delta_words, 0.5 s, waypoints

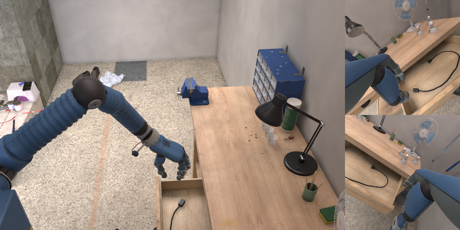R -59 1243 576, 0 100 0, 100 0 6, 154, tips 26 -17 196, 37 167 199, 7 168 200, -22 168 194. L -22 1209 1100, 2 100 1, -100 1 8, 46, tips 27 -38 197, 37 -111 199, 7 -111 199, -22 -112 194. Camera 2156, -1 61 79, 100 2 0

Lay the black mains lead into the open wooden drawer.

R right 1 tipaway 0 L left 13 up 12 near 1 tipnear 1 tipleft 1 close 1t500500500i500501500m500500500r500501500
